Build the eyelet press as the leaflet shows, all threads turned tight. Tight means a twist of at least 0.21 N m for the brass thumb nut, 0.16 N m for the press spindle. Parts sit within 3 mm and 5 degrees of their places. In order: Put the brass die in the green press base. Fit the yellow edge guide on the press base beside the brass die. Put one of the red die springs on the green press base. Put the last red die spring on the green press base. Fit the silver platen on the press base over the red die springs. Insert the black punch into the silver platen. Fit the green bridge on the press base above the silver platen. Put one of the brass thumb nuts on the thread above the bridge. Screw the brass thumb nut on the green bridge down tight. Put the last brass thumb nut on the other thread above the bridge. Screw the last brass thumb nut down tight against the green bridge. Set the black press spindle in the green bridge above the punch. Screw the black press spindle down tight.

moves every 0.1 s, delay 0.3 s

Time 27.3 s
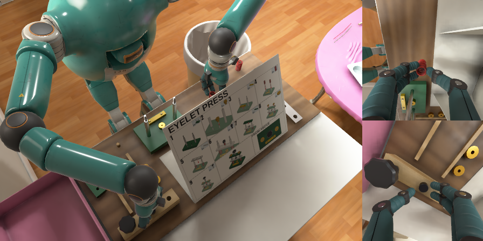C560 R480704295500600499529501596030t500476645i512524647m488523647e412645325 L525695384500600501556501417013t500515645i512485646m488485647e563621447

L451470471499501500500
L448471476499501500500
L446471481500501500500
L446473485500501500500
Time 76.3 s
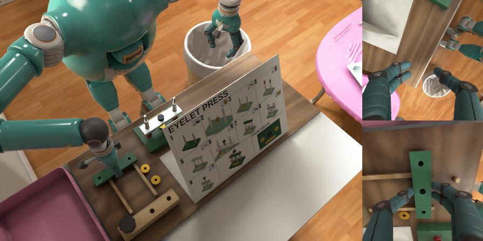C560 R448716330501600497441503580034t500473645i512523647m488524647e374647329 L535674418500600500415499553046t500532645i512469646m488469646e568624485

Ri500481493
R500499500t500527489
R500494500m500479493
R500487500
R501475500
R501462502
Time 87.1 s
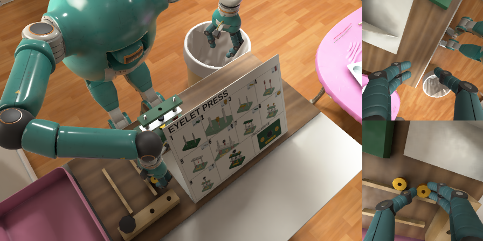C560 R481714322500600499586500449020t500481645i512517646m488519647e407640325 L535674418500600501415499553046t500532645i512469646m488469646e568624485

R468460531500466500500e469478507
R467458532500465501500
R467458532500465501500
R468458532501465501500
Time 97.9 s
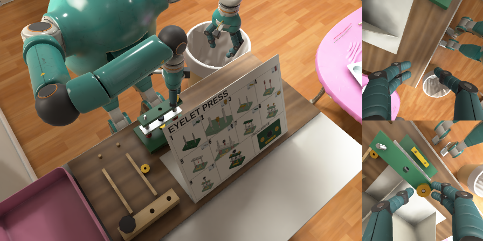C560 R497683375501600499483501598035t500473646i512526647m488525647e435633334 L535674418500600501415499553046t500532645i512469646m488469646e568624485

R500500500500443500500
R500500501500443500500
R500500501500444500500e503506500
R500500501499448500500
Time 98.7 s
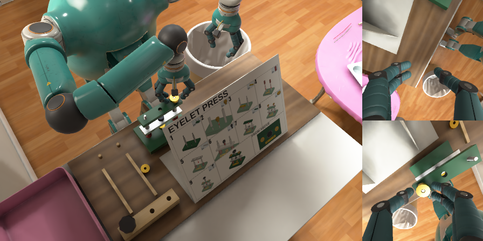C560 R497683376501600499402501482035t500473646i512526647m488525647e437640334 L535674418500600500415500553046t500532645i512469646m488469646e568624485

R500500500501501500500t500506500i500495500m500495500
R500500500501502500500
R500500500500503500500t500506500i500495500m500495500
R500500500500504500500t500506500i500494500m500495500
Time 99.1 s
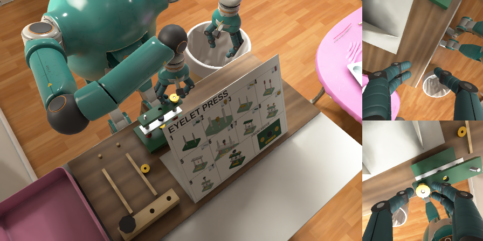C560 R497683376501600499404500472033t500474646i512525647m488525647e438641334 L535674418500600501415499553046t500532645i512469646m488469646e568624485

R500500500500509500500t500503500i500495500m500495500
R500500500500517500500t500500499i500498500m500495500
R500501500500533500500t500504498i500498499m500499499
R500501500500548500500t500509497i500495498m500497498e496491500
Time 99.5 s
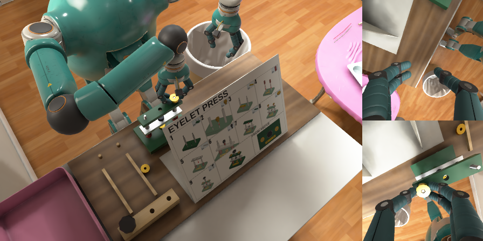C560 R497683376501600499402501480022t500480646i512519647m488519647e437641334 L535674418500600500415499553046t500532645i512469646m488469646e568624485

R500500499500553500500t500513496i500492497m500494497
R500500499500555500500t500513496i500491497m500493498
R499500500500555500500e497490501
R499500500500555499500m500492498
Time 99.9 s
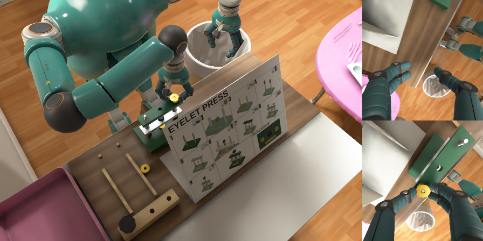C560 R497683376501600499406501533021t500481645i512519647m488518646e437639334 L535674418500600501415499553046t500532645i512469646m488469646e568624485

R499500500500555499500
R499500500501555500500e497490502
R499500500501555500500
R500500501500555500500
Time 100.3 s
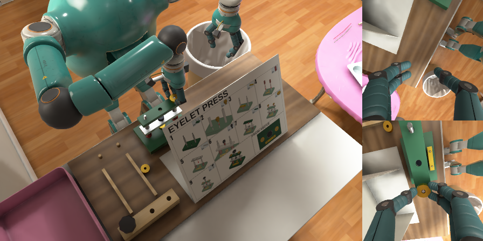C560 R497683375501600499471502596020t500481646i512518646m488518646e435634334 L535674418500600501415499553046t500532645i512469646m488469646e568624485

R500500501500555500500e498488503
R500500501500555500500
R500500501500555500500
R500500501500555499500
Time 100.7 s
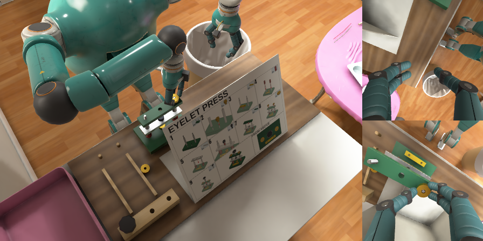C560 R497683375501600499542501591020t500481646i512518646m488518646e434631335 L535674418500600500415499553046t500532645i512469646m488469646e568625485

R500500500500555499500e496488503
R500500500500555500500
R500500501500555500500e498487505
R501500500500555499500
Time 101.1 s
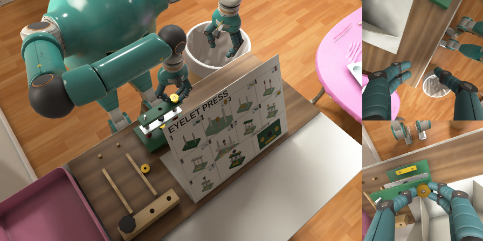C560 R496683376501600498598499520020t500481646i512518646m488518646e433625337 L535674418500600501415499553046t500532645i512469646m488469646e568624485

R501500500500555499500
R501500500501555500500e498487506
R501500500501555500500
R500500500500555500500
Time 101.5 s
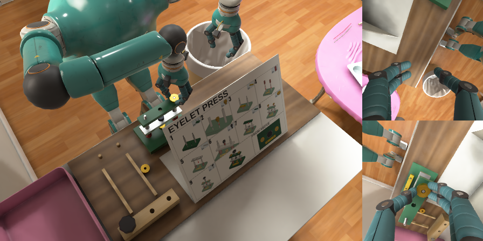C560 R496683376501600498581499441020t500481646i512518646m488518646e433620339 L535674418500600501415499553046t500532645i512469646m488469646e568624485

R500500500500555500500
R501500500500555500500e498486508
R501500500500555500500
R500500499500551500500
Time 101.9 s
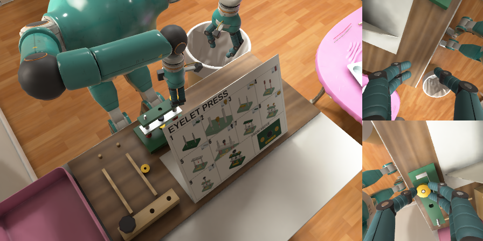C560 R497683376500600500510500400020t500481646i512518646m488518646e432615341 L535674418500600501415499553046t500532645i512469646m488469646e568624485

R500500499500531500500
R500500500499511500500
hold
R499500500500500500500
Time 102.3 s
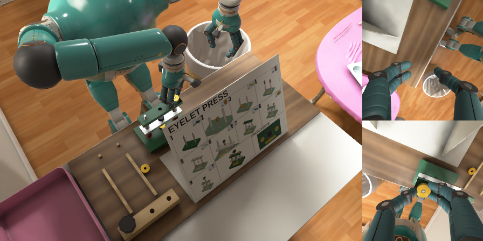C560 R497683376500600500447500415020t500481646i512518646m488518646e431610344 L535674418500600501415499553046t500532645i512469646m488469646e568624485

Rt500509497i500493498m500494498
R499500499500498500500t500503499i500498499m500498499
R499500499500493500500t500499500i500501500m500501500
R499500500500474500500t500498500i500502500m500502500e500504497
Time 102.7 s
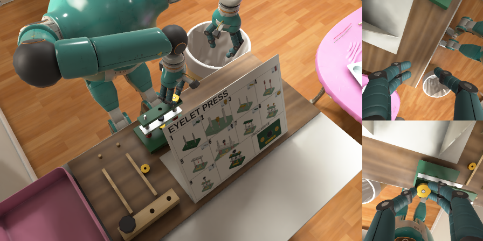C560 R497683376500600499443500418020t500481646i512518646m488518646e431610345 L535674418500600500415499553046t500532645i512469646m488469646e568624485

R499501500500454500500t500497500i500503500m500504500
R499500500500445500500t500497500i500504500m500505500e501513492
R499500499500443500500t500494499i500505500m500507500
R500500500500443500500t500496499m500504500e501512493
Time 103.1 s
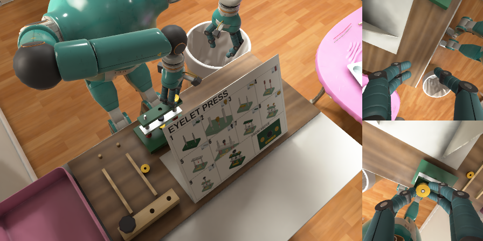C560 R497683376501600499478499402025t500478646i512520647m488520646e431612343 L535674418500600500415499553046t500532645i512469646m488469646e568624485

R500500500500444500500
R500500500500444500500
R500501500500444500500e502512495
R500500499500443500500
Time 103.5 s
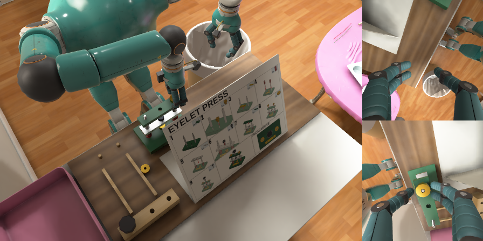C560 R496683376501600499551499414035t500473645i512525647m488525646e431617340 L535674418500600500415499553046t500532645i512469646m488469646e568624485

R500500500499443501500
R500500500500444500500e502510496
R500500499500444500500
R500500499500443500500
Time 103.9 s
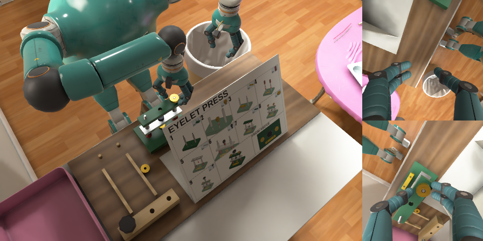C560 R496683376500600499600499493035t500473645i512525647m488525646e433624337 L535674418500600501415499553046t500532645i512469646m488469646e568624485

R500501500500443501500e503511497
R501500500499444500500
R501500500499444500500
R500500500500443500500e502509498
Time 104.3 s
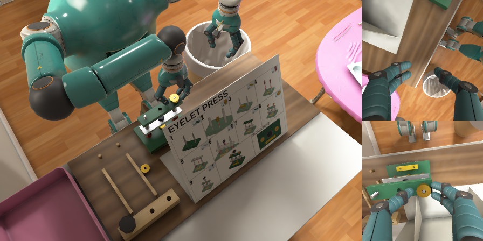C560 R496684375501600499578500563035t500473645i512525647m488525646e433628336 L535674418500600501415499553046t500532645i512469646m488469646e568624485

R501500500500443500500
R501500500500444500500
R501500500500444500500e503508499
R500500500499443500500
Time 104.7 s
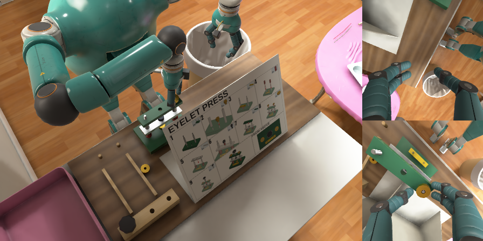C560 R496683375501600499503501600035t500473645i512525647m488525646e434632335 L535674418500600501415499553046t500532645i512469646m488469646e568624485

R500500501499444500500
R500501501500444501500
R501500500500444500500e503508500
R500500500500444500500
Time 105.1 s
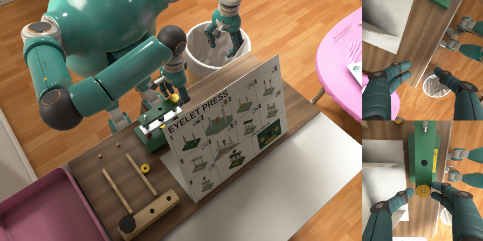C560 R497683376501600499426502568035t500473645i512525647m488525646e436636334 L535674418500600500415499553046t500532645i512469646m488469646e568624485

R499499501500447500500
R500499501500467500500e501502500
R500501500500488500500
hold
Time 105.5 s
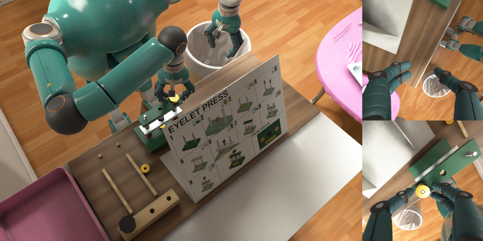C560 R497683376501600500401501490035t500473645i512525647m488525646e437641334 L535674418500600500415499553046t500532645i512469646m488469646e568625485

hold
R501500499499502500500t500503500i500496500m500496500
R501499499499503500500t500504500i500495500m500495500
R501499500499503500500i500495500
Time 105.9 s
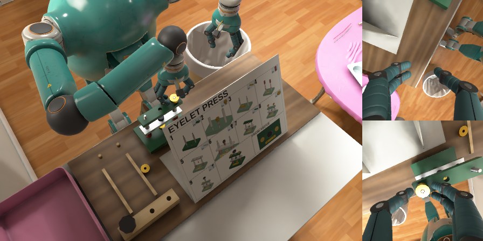C560 R497684376501600500405501470035t500473645i512525647m488525646e437641334 L535674418500600501415499553046t500532645i512469646m488469646e568624485

R500500500500503500500t500504500i500495500m500495500
R500500500500509500500t500504500i500495500m500495500
R500500500500518500500t500504500i500495500m500495500
R500500500500533500500t500499500i500495500m500501500
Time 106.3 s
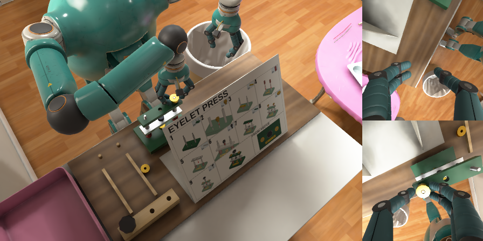C560 R497683376501600498403500474027t500477645i512521647m488521646e438641334 L535674418500600501415499553046t500532645i512469646m488469646e568624485

R500500500500547500500t500502499i500498499m500498499
R500500500500554500500t500506498i500495498m500494498e497489501
R501501500500556499500t500510497i500493497m500491497
R501500500500555499500t500508498i500494498m500493498
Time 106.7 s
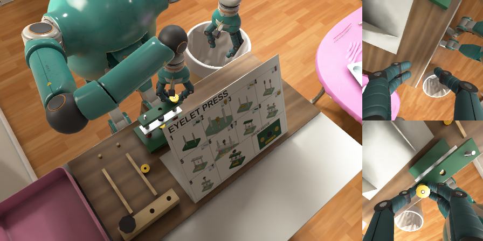C560 R497683375500600498401501512023t500478645i512517647m488519647e437640334 L535674418500600501415499553046t500532645i512469646m488469646e568624485

R500500500501555500500t500508497i500493497m500492497
R500500499501556500500t500509497i500492497e496490501
R501500499500555500500
R501500500500555500500
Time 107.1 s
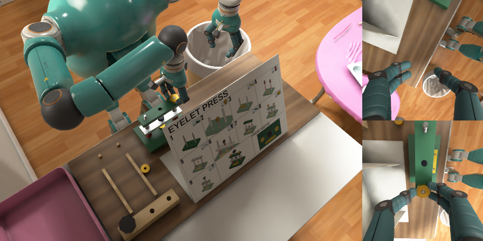C560 R497684375500600499451501587021t500480645i512517647m488518646e436636334 L535674418500600501415499553046t500532645i512469646m488469646e568624485

R501500499500555499500e497489502
R500500499500556499500
R500500499500555500500
R501500499500555500500e498490503
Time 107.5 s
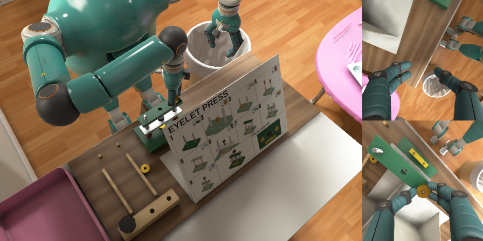C560 R496684376500600500532500595020t500480645i512517646m488518646e434631335 L535674418500600500415499553046t500532645i512469646m488469646e568624485

R501500499500556500500
R500500499500556500500e497487504
R500500499500555500500
R500500499500555500500
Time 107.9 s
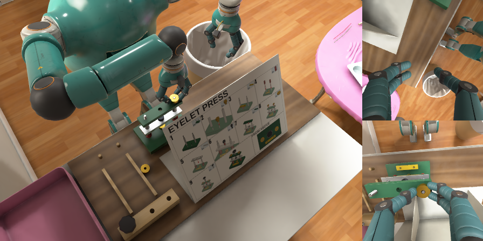C560 R496684376500600500592500540020t500480645i512517646m488518646e433627336 L535674418500600501415499553046t500532645i512469646m488469646e568624485

R500500499500555500500e498488505
R500500499500556500500
R500500499500555500500
R500500499500555500500e497486506
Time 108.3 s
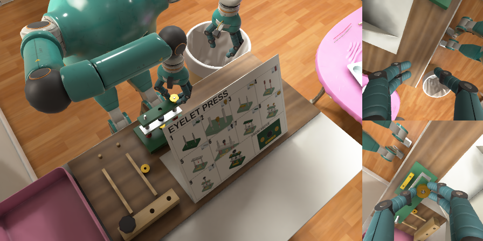C560 R497684376501600500591499459020t500480645i512517646m488518646e432622338 L535674418500600501415499553046t500532645i512469646m488469646e568624485

R500500499500555500500
R500500499500556500500
R500500499500555500500e498485508
R499500499500555500500
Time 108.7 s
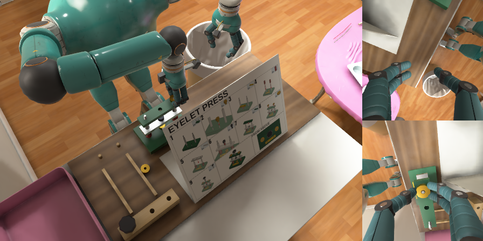C560 R497684376501600500540499408020t500480645i512517646m488518646e432618340 L535674418500600500415499553046t500532645i512469646m488469646e568624485

R499500500499551500500
R499500500500532500500
R499500500500511500500
hold
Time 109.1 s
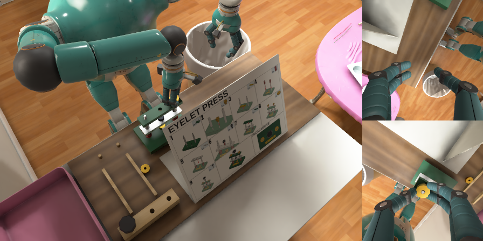C560 R497684376502600499459500409020t500480645i512517646m488518646e431612343 L535674418500600500415499553046t500532645i512469646m488469646e568624485

hold
R499500500500498501500t500505498i500496499m500497499
R499500500500492502500t500499500i500499500m500499500
R499500501500473501500t500499500i500502500m500502500e502505498
R499500501500453500500t500498500i500503500m500503500
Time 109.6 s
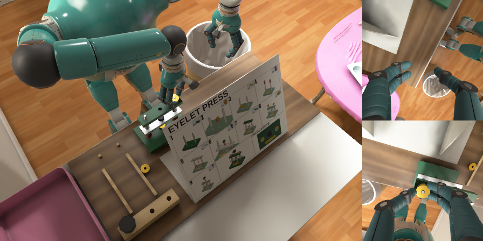C560 R497684376502600499443500418020t500480645i512517646m488518646e431610344 L535674418500600501415499553046t500532645i512469646m488469646e568624485

R500500500500445500500t500497500i500504500m500505500
R500500500500444501500t500495500i500506500m500505500e502513493
R500500500500443500500
R500500500500443500500t500498500m500503500e502512494
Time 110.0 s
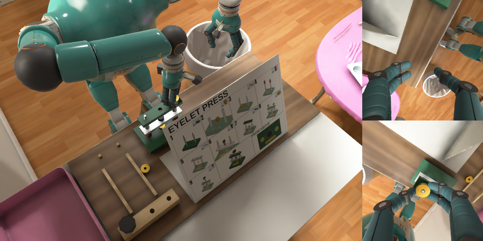C560 R497684376501600499489499401025t500477645i512520647m488520646e432614342 L535674418500600501415499553046t500532645i512469646m488469646e568624485

R499500499499444500500
R499500500500444500500
R500501500500443500500e501511495
R500500499500443500500
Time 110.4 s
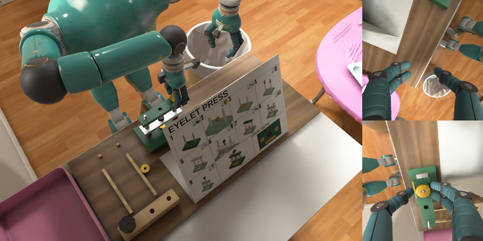C560 R497684376501600499560499420034t500473645i512525647m488524646e432618340 L535674418500600500415499553046t500532645i512469646m488469646e568624485

R500500500500443500500
R500500500500444500500e503511497
R501500499499443500500
R501500499499443500500
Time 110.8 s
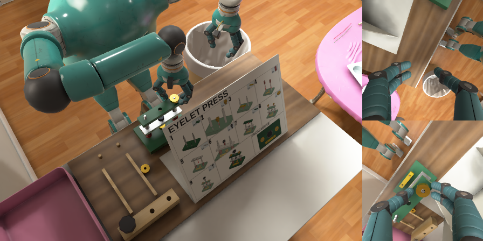C560 R496684376501600499600498493035t500473645i512525647m488525646e432624337 L535674418500600500415499553046t500532645i512469646m488469646e568624485

R500500500500444501500e503509498
R500500500500443500500
R501500500500443500500
R501501500500444500500e505511499
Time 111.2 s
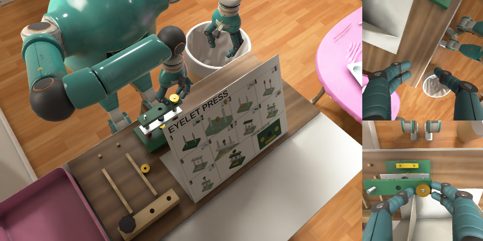C560 R497684376502600499570499571035t500473645i512525647m488525646e434629335 L535674418500600501415499553046t500532645i512469646m488469646e568624485

R501500500499443500500
R500500500499443500500e502507499
R500500500500444501500
R501499500500444500500
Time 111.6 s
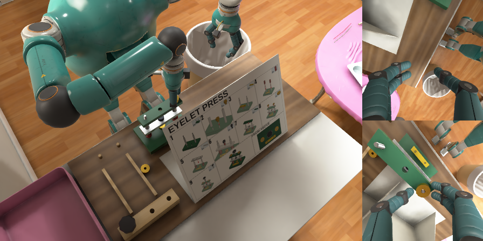C560 R497684375501600500482500598035t500473645i512525647m488525646e435635334 L535674418500600500415499553046t500532645i512469646m488469646e568624485

R500500501500443500500e504508500
R500501501500443500500
R500500501500443500500
R500501500500448500500e503506500
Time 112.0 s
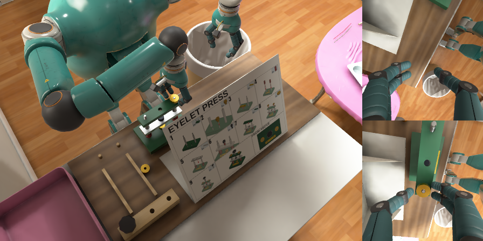C560 R497684375501600500420501560035t500473645i512525647m488525646e436638334 L535674418500600501415499553046t500532645i512469646m488469646e568624485

R500500500499468500500
R500500500499488500500
hold
hold
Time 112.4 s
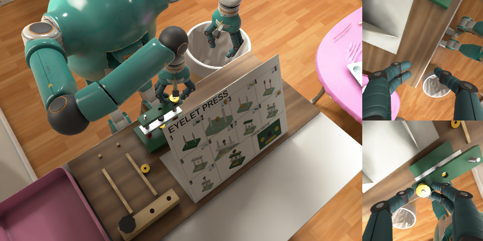C560 R497684376500600500402500480035t500473645i512525647m488525646e438641334 L535674418500600501415499553046t500532645i512469646m488469646e568624485

R500500500501502499500t500503500i500496500m500497500
R500500501501503499500t500504500i500495500m500496500
Rt500504500i500495500
R500500500500503500500t500504500i500495500m500496500
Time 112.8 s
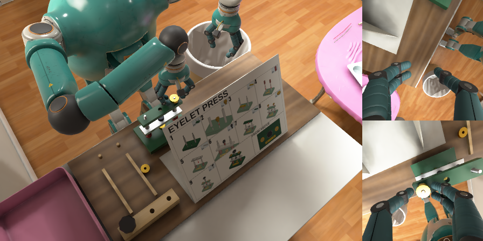C560 R497684376500600499405500470035t500473645i512525647m488525646e438641334 L535674418500600500415499553046t500532645i512469646m488469646e568624485

R500500499500510500500t500504500i500495500m500496500
R500500499500518500500t500504501i500500499m500496501
R500500500500533500500t500499500m500496500
R500500500500548500500t500501499i500497499m500499499e497493500
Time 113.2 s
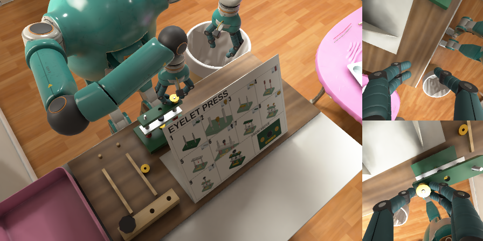C560 R497684376501600500404501473026t500478645i512521647m488521646e437641334 L535674418500600501415499553046t500532645i512469646m488469646e568624485

R500500499500554500500t500505498i500493499m500497499
R500500499500555500500t500508498m500497499e496491500
R500500500500555500500t500506499i500496500
R500500500500555500500t500506498i500496499m500494498
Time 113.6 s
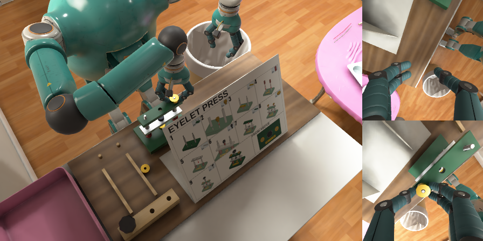C560 R497684376501600499402501522024t500478646i512520646m488519647e437640334 L535674418500600501415499553046t500532645i512469646m488469646e568624485

R500500500500555499500t500507498i500495499m500493498e496489501
R499500500500555499500i500495498
R500500500501555500500
R500500500501556500500t500507497i500494498m500493498e497489502
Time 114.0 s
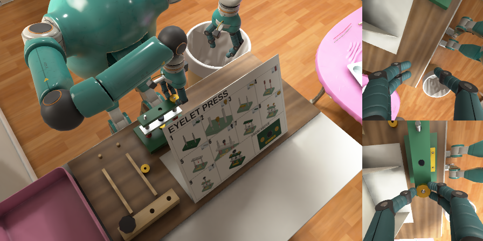C560 R497684375501600499450501587021t500480645i512517647m488520647e436636334 L535674418500600501415499553046t500532645i512469646m488469646e568625485

R500500500500555500500
R500500500500555500500t500508497
R500500500500555500500t500509497i500494498m500492497e498489503
R500500500500555500500
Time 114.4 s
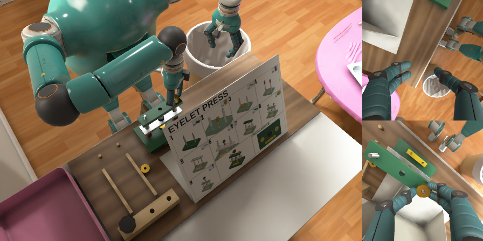C560 R497684376501600499532501595020t500480645i512517646m488519647e434631335 L535674418500600501415499553046t500532645i512469646m488469646e568624485

R500500500500555500500
R500500500500556500500i500493498e497488504
R500500500500556499500
R500500500500553499500
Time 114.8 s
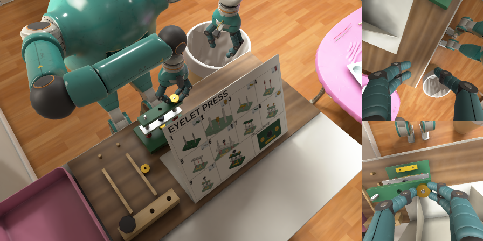C560 R496684376500600499595500531020t500480645i512517646m488518646e434626336 L535674418500600500415499553046t500532645i512469646m488469646e568624485

R500500500500540500500
R500500500500525500500
R500500500500519500500e499493503
R500500500500518500500
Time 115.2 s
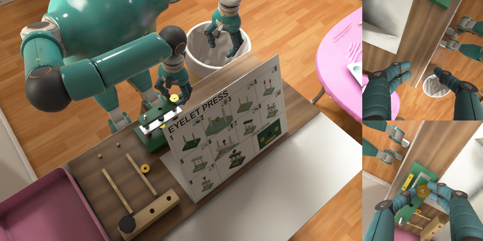C560 R497684376501600499588499453020t500480645i512517646m488518646e433622338 L535674418500600501415499553046t500532645i512469646m488469646e568624485

R500500500500518500500
R500500500500521500500
R500500500500534500500
R500500500500547500500e498489505
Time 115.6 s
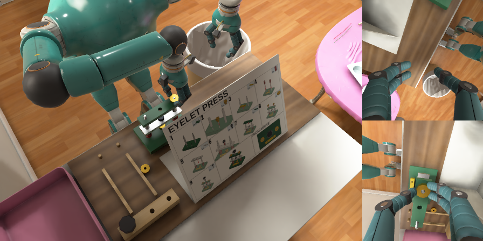C560 R497684376500600499573499431020t500480645i512517646m488518646e433620339 L535674418500600500415499553046t500532645i512469646m488469646e568624485

R500500500500554500500
R500500500500555500500e497486507
R500500500500555500500
R500500500500551500500
